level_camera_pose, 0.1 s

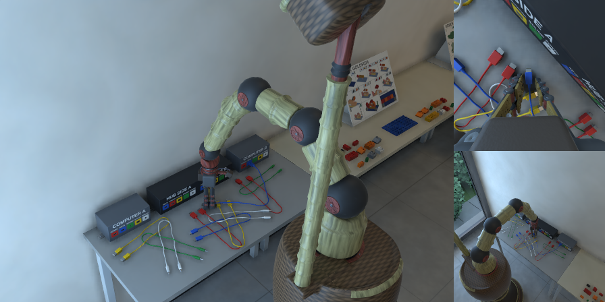R -38 1402 1478, 0 100 1, 5 -1 100, 26. Base. Camera 1423, 2 61 79, 100 -3 0
R491850620500600501505499600026 B500500500

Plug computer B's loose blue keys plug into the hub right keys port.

R491850620500600501505499600009
